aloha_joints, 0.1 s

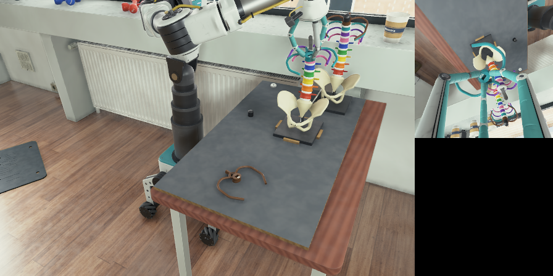R joints 102 47 -74 76 -71 98 91, 601 -167 1093, 0 39 -92, -56 76 32, 24, tips 0 -17 199, 17 11 199, -16 9 199. Torso joints 288. Base. Camera 824 -1169 1451, -43 71 -55, 87 50 -4
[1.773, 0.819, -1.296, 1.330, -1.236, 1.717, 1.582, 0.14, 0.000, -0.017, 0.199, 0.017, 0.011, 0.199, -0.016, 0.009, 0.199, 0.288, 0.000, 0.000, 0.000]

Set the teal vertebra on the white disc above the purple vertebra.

[1.816, 0.813, -1.309, 1.343, -1.171, 1.704, 1.824, 0.05, 0.000, -0.007, 0.196, 0.002, 0.002, 0.194, -0.002, 0.002, 0.194, 0.288, 0.000, 0.000, 0.000]
